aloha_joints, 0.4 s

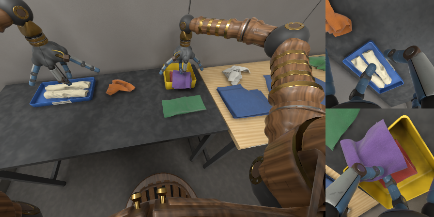R joints 39 97 -100 80 103 -85 40, 771 -257 99, -10 1 -99, 99 -1 -10, 0, tips 0 0 172, 140 0 161, -1 18 181, -140 0 161. L joints 62 103 -86 102 -77 91 -129, 670 368 223, 0 0 -100, -98 -18 0, 31, tips 0 25 179, 144 0 159, 0 -25 179, -146 0 157. Torso joints 264. Base. Head -10 54. Camera 110 -12 649, 57 -10 -81, -17 -99 0
[1.076, 1.790, -1.504, 1.774, -1.348, 1.586, -2.254, 0.16, 0.000, 0.025, 0.179, 0.144, 0.000, 0.159, 0.000, -0.025, 0.179, -0.146, 0.000, 0.157, 0.677, 1.695, -1.749, 1.388, 1.799, -1.490, 0.694, 0.00, 0.000, 0.000, 0.172, 0.140, 0.000, 0.161, -0.001, 0.018, 0.181, -0.140, 0.000, 0.161, 0.264, 0.000, 0.000, 0.000, -0.172, 0.942]

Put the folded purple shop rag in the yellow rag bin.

[1.076, 1.790, -1.503, 1.774, -1.348, 1.587, -2.255, 0.16, 0.000, 0.025, 0.179, 0.147, 0.000, 0.157, 0.000, -0.025, 0.178, -0.145, 0.000, 0.158, 0.608, 1.660, -1.756, 1.237, 1.796, -1.530, 0.610, 0.00, 0.000, 0.006, 0.169, 0.140, 0.000, 0.160, 0.000, 0.009, 0.177, -0.140, 0.000, 0.161, 0.264, 0.000, 0.000, 0.000, -0.172, 0.942]
